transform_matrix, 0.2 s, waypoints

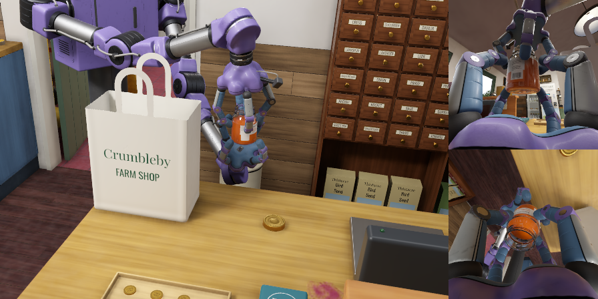R 746 5 224, -4 19 -98, -55 -82 -13, 63, tips 0 -40 178, 42 0 179, 0 42 179, -41 0 178. L 743 8 186, 45 -36 81, -89 -21 40, 95, tips 0 57 179, 58 0 179, 0 -58 179, -58 0 179. Camera 1597 -890 732, -65 62 -44, 68 73 4
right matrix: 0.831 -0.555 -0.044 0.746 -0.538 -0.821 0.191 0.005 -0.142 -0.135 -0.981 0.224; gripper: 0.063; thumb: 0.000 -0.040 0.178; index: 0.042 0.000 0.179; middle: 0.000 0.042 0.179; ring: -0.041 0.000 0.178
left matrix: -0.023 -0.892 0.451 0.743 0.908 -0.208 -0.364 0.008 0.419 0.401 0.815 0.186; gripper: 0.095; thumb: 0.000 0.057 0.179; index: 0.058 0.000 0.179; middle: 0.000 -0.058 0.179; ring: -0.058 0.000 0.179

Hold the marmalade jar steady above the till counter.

right matrix: 0.831 -0.555 -0.044 0.746 -0.538 -0.821 0.191 0.005 -0.142 -0.135 -0.981 0.225; gripper: 0.048; thumb: 0.000 -0.010 0.163; index: -0.001 0.000 0.154; middle: 0.001 -0.002 0.154; ring: 0.000 0.000 0.156
left matrix: -0.023 -0.892 0.451 0.742 0.908 -0.208 -0.364 0.007 0.419 0.401 0.815 0.187; gripper: 0.076; thumb: 0.000 0.045 0.179; index: 0.046 0.000 0.179; middle: 0.000 -0.046 0.179; ring: -0.046 0.000 0.179
